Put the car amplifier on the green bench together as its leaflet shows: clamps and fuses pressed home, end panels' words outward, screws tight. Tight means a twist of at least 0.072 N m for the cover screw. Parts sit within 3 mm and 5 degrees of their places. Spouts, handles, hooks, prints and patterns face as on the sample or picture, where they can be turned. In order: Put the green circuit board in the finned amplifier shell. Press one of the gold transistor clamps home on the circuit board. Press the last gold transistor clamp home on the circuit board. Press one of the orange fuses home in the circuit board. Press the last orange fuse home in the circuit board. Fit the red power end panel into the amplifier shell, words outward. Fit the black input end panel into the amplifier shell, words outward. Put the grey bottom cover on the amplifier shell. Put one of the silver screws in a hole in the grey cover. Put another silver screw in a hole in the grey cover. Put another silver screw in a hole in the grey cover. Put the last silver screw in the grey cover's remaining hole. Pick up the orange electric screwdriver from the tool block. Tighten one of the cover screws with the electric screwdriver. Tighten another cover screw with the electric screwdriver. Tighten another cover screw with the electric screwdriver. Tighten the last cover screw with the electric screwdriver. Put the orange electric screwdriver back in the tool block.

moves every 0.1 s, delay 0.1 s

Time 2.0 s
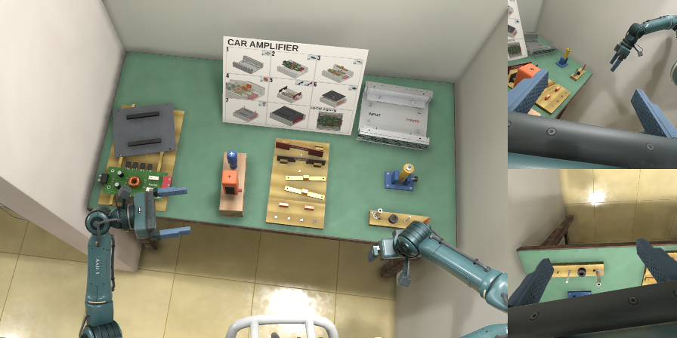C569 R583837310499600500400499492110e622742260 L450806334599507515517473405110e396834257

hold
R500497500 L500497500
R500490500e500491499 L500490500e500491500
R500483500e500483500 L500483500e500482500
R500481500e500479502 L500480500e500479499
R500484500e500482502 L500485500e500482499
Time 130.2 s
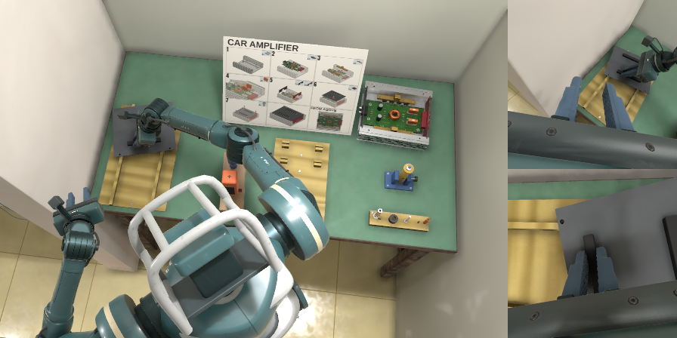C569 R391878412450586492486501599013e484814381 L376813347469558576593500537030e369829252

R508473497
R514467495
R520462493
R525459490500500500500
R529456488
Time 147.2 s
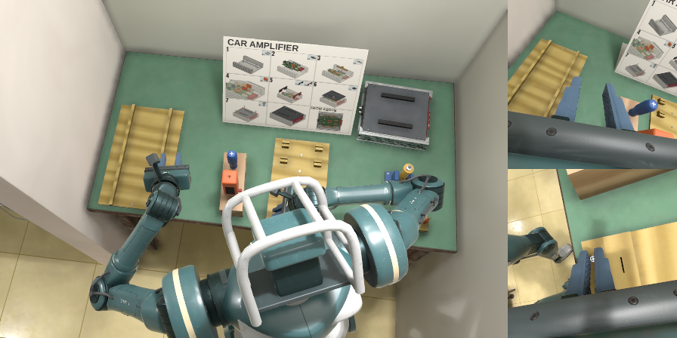C569 R506873350454588505510500599008e607824350 L435813374494558582600500508030e400829285

R500501500e497524470
R501501501e496522470
Re493522468
Re490522466
R500500499e487522465
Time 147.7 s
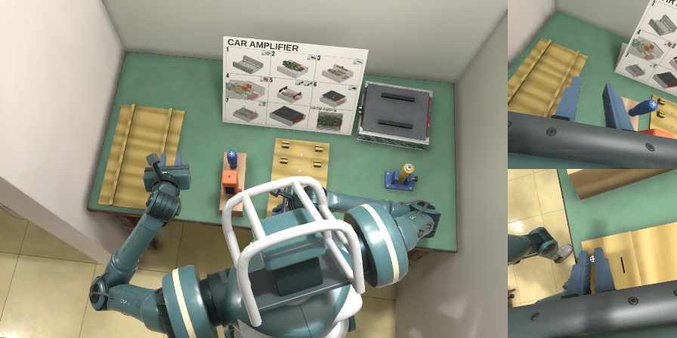C569 R505873350453588505510500599008e605836335 L435813374494558582600500508030e400829285

Re484521464
Re481519463
R500501500e478517463
Re483512474
hold
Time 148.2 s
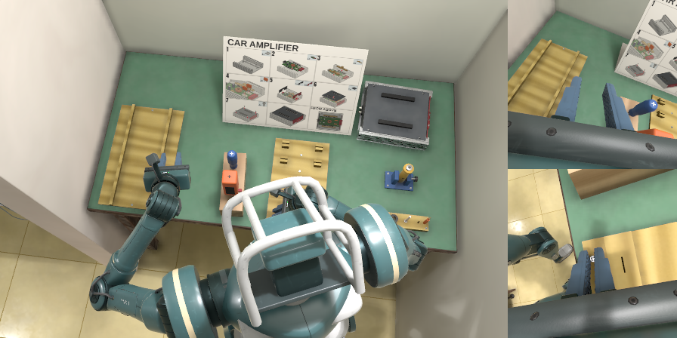C569 R505873350453588505510500599008e596846315 L435813374494558582600500508030e400829285

R500500500
hold
hold
R505499503500502500500
R512497507500503500500
R520496512500505500500
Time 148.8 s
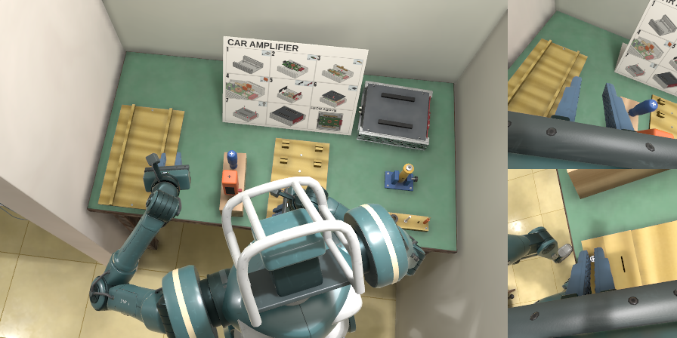C569 R506873350453588506511500599008e595847312 L435813374494558582600500508030e400829285

R528495518500507500500
R537494523499509500500e523486496
R542493526500510499500e525484495
R545492528500511499500e526482495
R545492529500511500500e524482496
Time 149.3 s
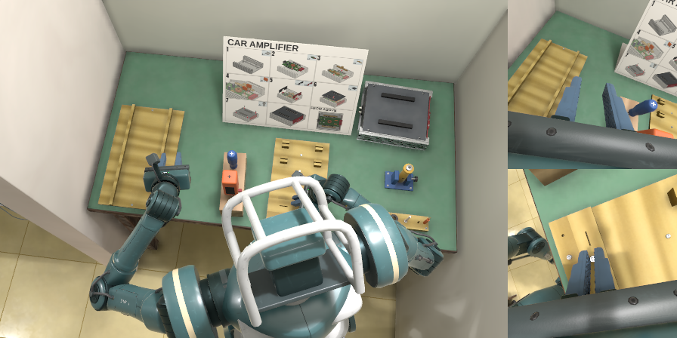C569 R520870359454588510523501597008e606841311 L435813374494558582600500508030e400829285

R543492531500511500500e520484497
R542493533500512499500e515487500
R540493536500512499500e510490504
R537494538501512500500e506494508
R535495540501512500500e504496512
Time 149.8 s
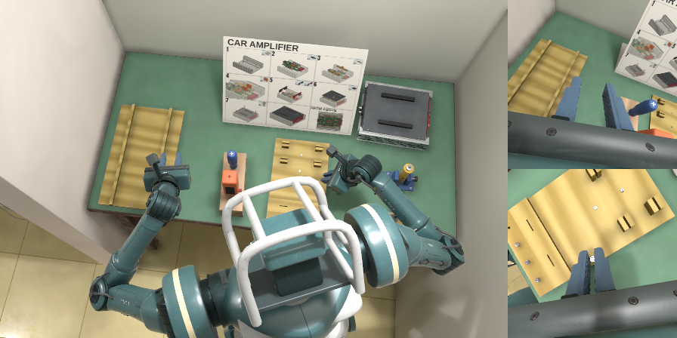C569 R545865378458589520545501589008e616833311 L435813374494558582600500508030e400829285

R534495542500512499500e502497516
R534496543500512499500e500497518
R534497542500511500500e499497519
R534498543501512500500
R532499543501512499500
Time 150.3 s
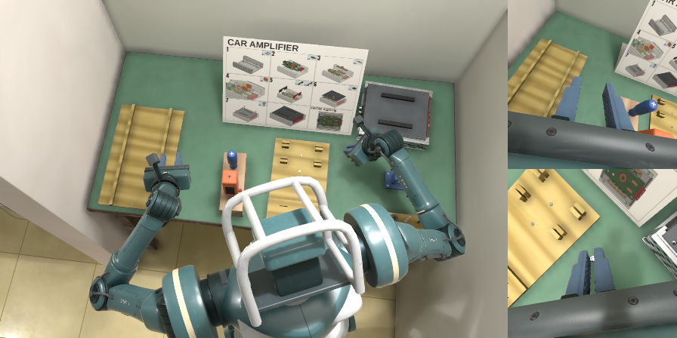C569 R563863401463589529563501578008e617831320 L435813374494558582600500508030e400829285

R530500544500512499500
R527500545500512500500
R524500548501512500500
R521501548501511499500e484498534
R519501550500511499500
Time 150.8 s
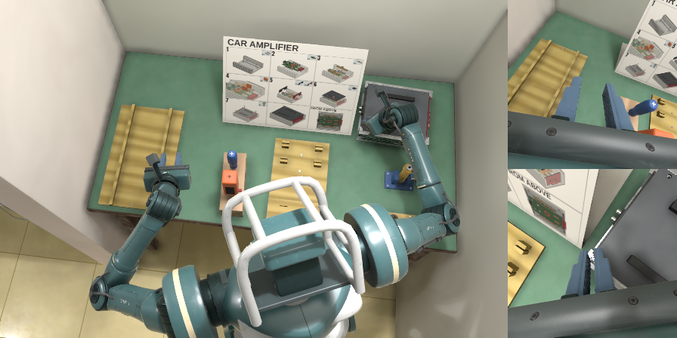C569 R578863426471588536579501562008e614828334 L435813374494558582600500508030e400829285

R517502550500511500500
R516504547501511499500
R514506542501510499500
R511507534501507499500
R508508525501505499500
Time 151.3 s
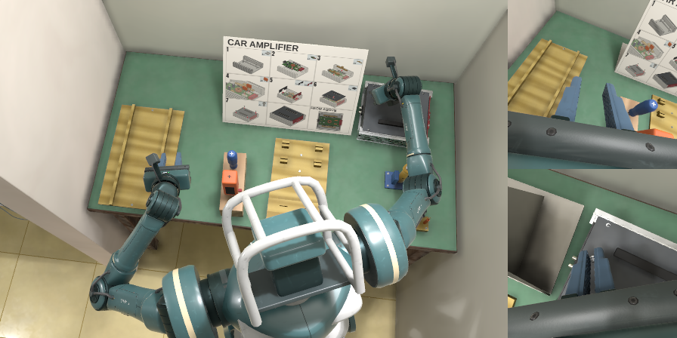C569 R588864452479589541589501545008e603824354 L435813374494558582600500508030e400829285

R504508514500503500500
R502507506500502500500
hold
R499502500
hold
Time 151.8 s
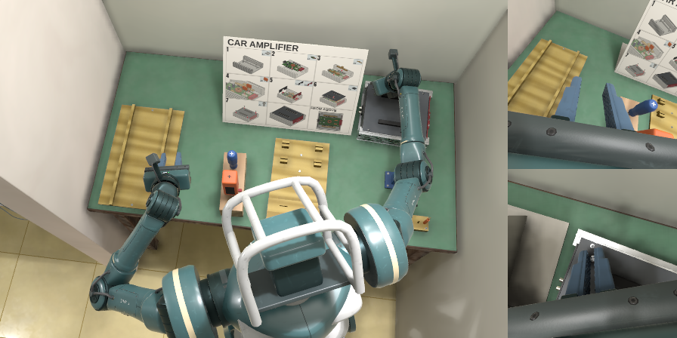C569 R590867460481589543592500540008e598821361 L435813374494558582600500508030e400829285

hold
R499501503
R497502506
R496503509
R497504509
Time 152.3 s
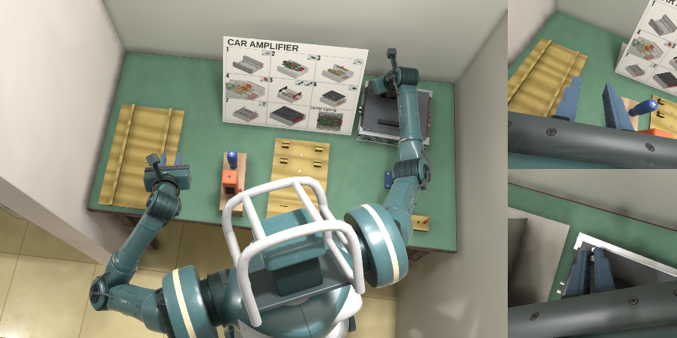C569 R589868461481588543592500540008e596820362 L435813374494558582600500508030e400829285

R498506506501500500500
R499507503
R500507500
R499506500
hold
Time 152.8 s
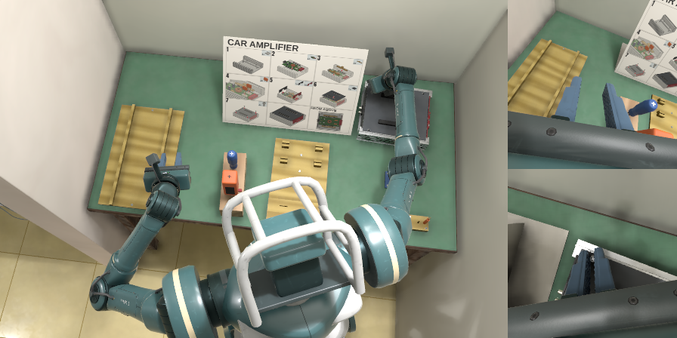C569 R589870463482588544592500540008e593819364 L435813374494557582600500508030e400829285

hold
hold
R499505500499500500510
R499505500499500500508
hold
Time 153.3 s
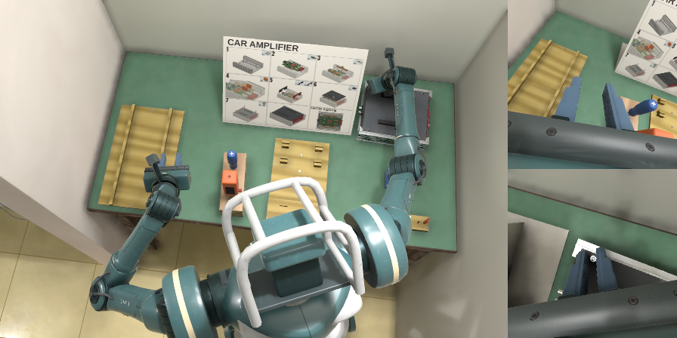C569 R588871463481588543592500540016e593819364 L435813374494558582600500508030e400829285

hold
R501500500
R501498500
R500495500
R500489500
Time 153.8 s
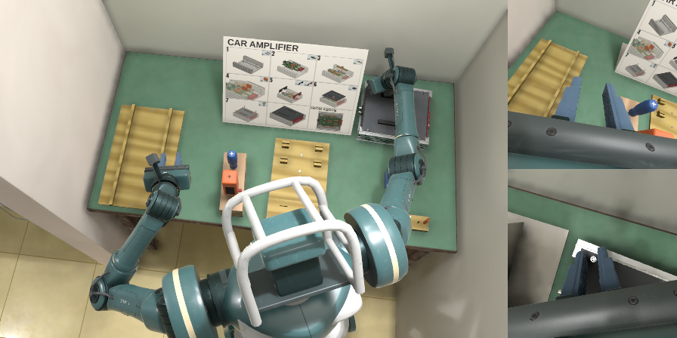C569 R588871463481588543592500540016e593819365 L435813374494558582600500508030e400829285

R500485498
R498480491500501500500e509506490
R496476484500503500505e513511483
R494473474500505500500
R492471466500506500500
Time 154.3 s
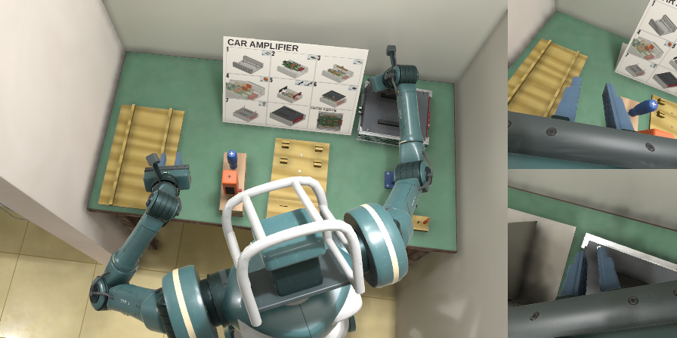C569 R587861458483588544593500537020e597821360 L435813374494558582600500508030e400829285

R490471460500506500500
R489470457499507500500
R489470456499507500500e516505475
R489471455499507500500e512505478
R487475455499507501500
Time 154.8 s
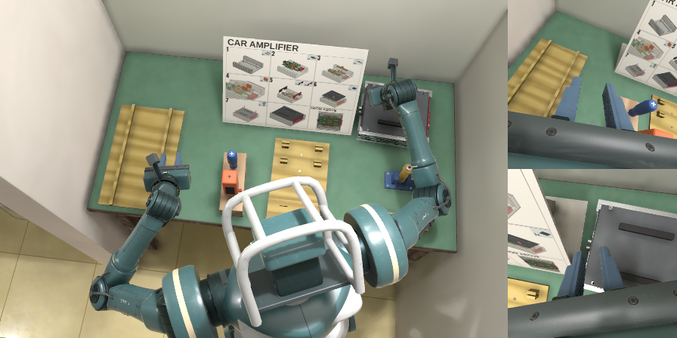C569 R582845435489589545597499525021e610825346 L435813374494558582600500508030e400829285

R484477455499508501500e513498483
R480483455498509500500e516492485
R476488455498509500500e519486488
R471494457499509500500e519481494
R466499459499509500500e516478502
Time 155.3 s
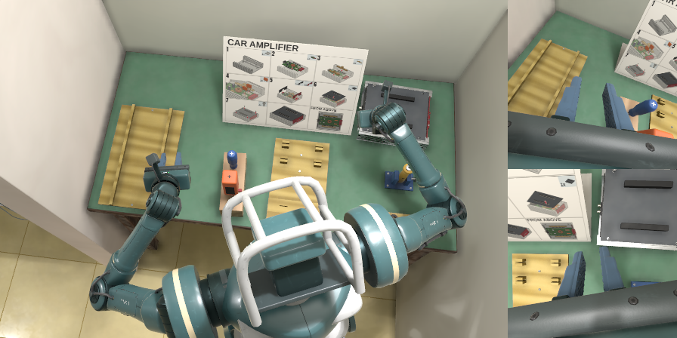C569 R573835411496589545600499510021e617823336 L435813374494558582600500508030e400829285

R462503463498510501500e507480514
R459506467498510501500e495489524
R457511470498510501500e483500529
R457515472499510501500e474508530
R460520471499509501500e473510525
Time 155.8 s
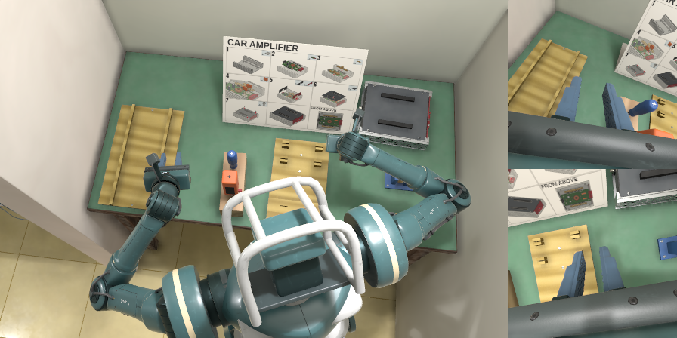C569 R552839391504590543600500491021e618816344 L435813374494558582600500508030e400829285

R465524469499508501500e473510520
R467527465499507501500e474510517
R470530464499507500500e474511515
R472531463499506500500e471510514
R471531462499506501500e469506518
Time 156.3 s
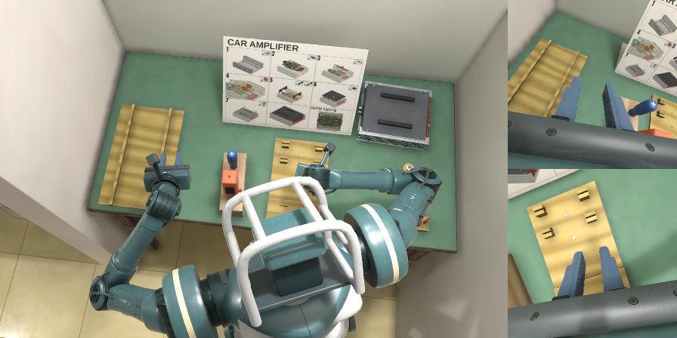C569 R536851375509591541598500478021e603822355 L435813374494558582600500508030e400829285

R472531463499506501500e464503521
R472531463498506500500e459503520
R476527467498505500500e461505513
R480522472499504500500e466506507
R485517479499503501500e474504505
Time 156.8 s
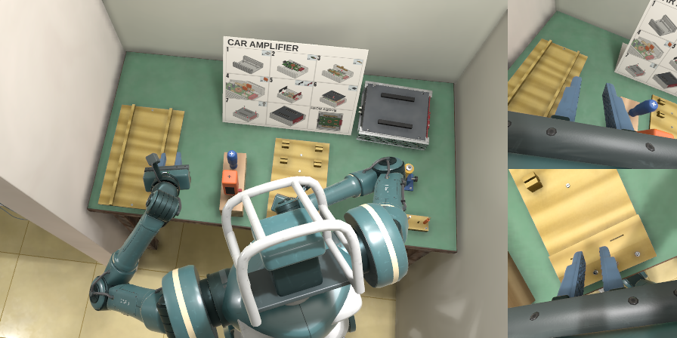C569 R521868355514591539594500467021e583825364 L435813374494558582600500508030e400829285

R490511487499503501500e482499505
R495505494
hold
hold
hold
R501506500e500498502
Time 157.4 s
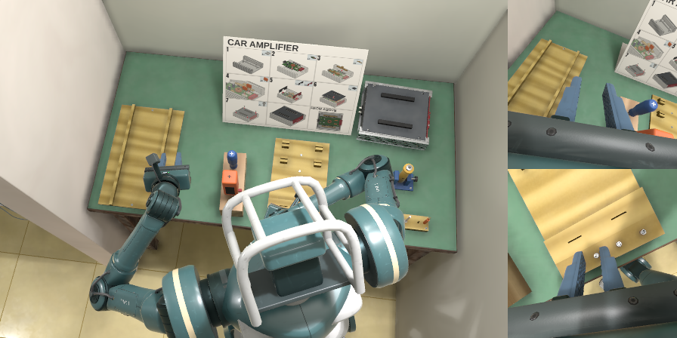C569 R517872350515591538593500464021e575826366 L435813374494558582600500508030e400829285

R502512500500499500500e500496503
R502517500e499495504
R501518500e497494505
R500515500e496495505
R500510499e496496504
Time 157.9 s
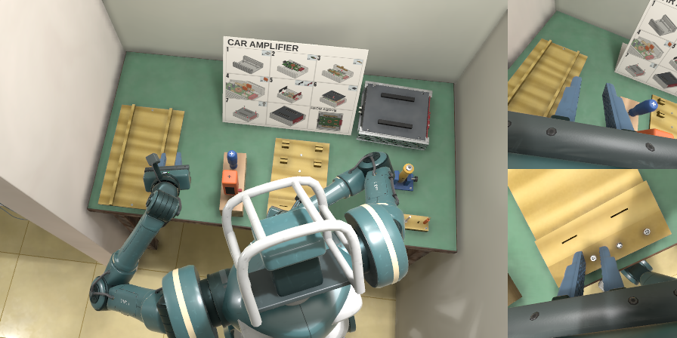C569 R518879350515591538593500465021e574824367 L435813374494558582600500508030e400829285

R500505500
hold
R500500500
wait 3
R500500500500500500480
hold
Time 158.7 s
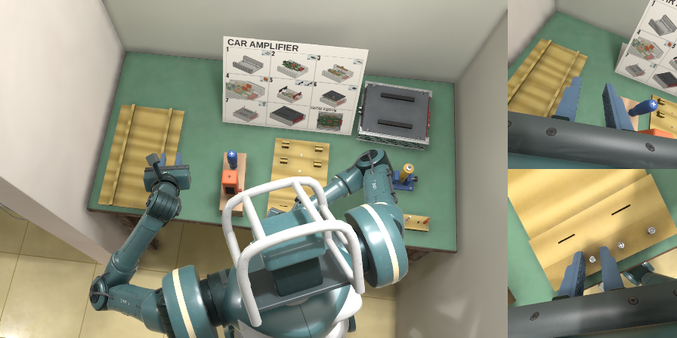C569 R518881350515591538593500465021e573823368 L435813374494558582600500508030e400829285

hold
hold
hold
hold
R500499500
R500496500e497495504
